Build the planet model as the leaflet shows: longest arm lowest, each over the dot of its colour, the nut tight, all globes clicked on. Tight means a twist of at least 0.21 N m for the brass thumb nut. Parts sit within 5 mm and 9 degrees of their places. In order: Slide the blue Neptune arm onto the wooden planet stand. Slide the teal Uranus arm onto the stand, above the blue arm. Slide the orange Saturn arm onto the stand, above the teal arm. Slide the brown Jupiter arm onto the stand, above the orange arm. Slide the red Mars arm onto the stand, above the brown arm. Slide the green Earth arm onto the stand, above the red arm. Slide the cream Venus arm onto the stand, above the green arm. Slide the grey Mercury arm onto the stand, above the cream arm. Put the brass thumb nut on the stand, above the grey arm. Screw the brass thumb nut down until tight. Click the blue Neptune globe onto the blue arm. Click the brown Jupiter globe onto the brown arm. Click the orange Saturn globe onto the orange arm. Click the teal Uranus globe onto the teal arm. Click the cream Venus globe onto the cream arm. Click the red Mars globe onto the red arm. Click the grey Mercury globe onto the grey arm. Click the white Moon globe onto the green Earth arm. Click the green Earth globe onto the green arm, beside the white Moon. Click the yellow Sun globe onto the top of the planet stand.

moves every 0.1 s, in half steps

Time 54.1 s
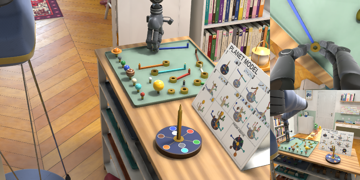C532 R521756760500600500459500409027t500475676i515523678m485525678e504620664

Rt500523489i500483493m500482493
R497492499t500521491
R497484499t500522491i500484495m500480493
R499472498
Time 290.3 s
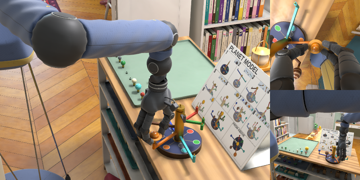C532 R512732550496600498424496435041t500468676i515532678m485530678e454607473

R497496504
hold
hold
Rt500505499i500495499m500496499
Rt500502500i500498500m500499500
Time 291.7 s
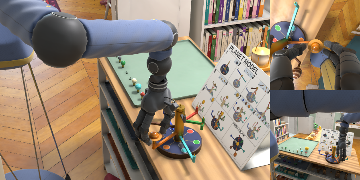C532 R512732550496600498424496435056t500460676i515538678m485538678e454607473

R491476495501500497500
R484458490502500495500e457500476
R472456478504500494500
R462466472
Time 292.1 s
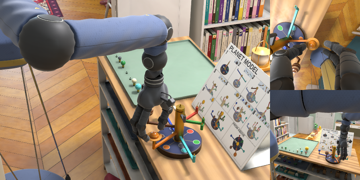C532 R509726547499600499424499435056t500460676i515538678m485538678e445607468

R465484475501500497500
R476496483
R488500493
R496502500
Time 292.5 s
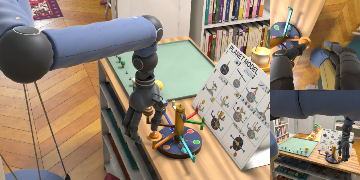C532 R504724543501600500424501435056t500460676i515538678m485538678e437611464

hold
R496502502
R496504502
R498508501
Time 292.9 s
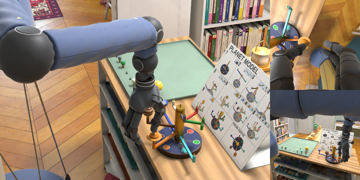C532 R504725543500600500424500435056t500460676i515538678m485538678e437611464

R498510501
R496514502
R496514500
hold
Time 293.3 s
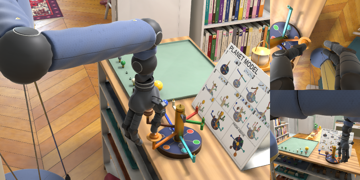C532 R504726543502600501424502435055t500461676i515538678m485538678e436612464

hold
R498494501t500498502
R502482504
R510480511t500499501
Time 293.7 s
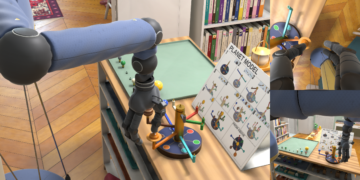C532 R504725543501600501424501435057t500459677i515538678m485538678e437611464

R516486519t500501500
R524504526497500504500t500501499e549476523
R530520530498500505500e562474532
R526534525
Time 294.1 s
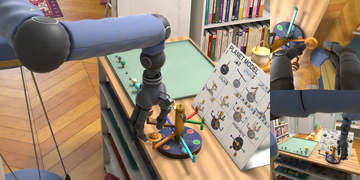C532 R510726548498600499424498435056t500460677i515538678m485538678e447606469

R516542514498500501500
R504530507499500498500
R497514504
R496502502
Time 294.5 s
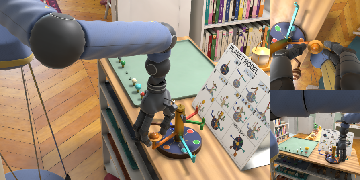C532 R512733550498600498424497435056t500460676i515538678m485538678e453607472

hold
hold
hold
Rt500504500i500496500m500496500
Rt500505500i500495500m500495500
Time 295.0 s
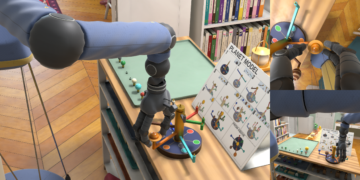C532 R512734550498600499424498435055t500460676i515538678m485538678e453607472

Ri500495500m500495500
Rt500505500i500495500m500495500
Rt500505500i500495500m500495500
Rt500501500i500499500m500499500
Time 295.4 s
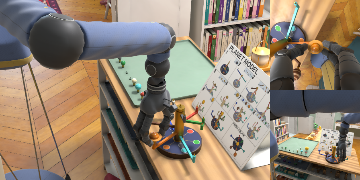C532 R512734550498600499424498435043t500466677i515532678m485532678e452607472

Rt500503499i500497499m500498499
Rt500507498i500494498m500495498
Rt500510497i500493498m500493498
hold
Ri500492499m500493499
R498492501t500509498i500492498
R498490501
hold
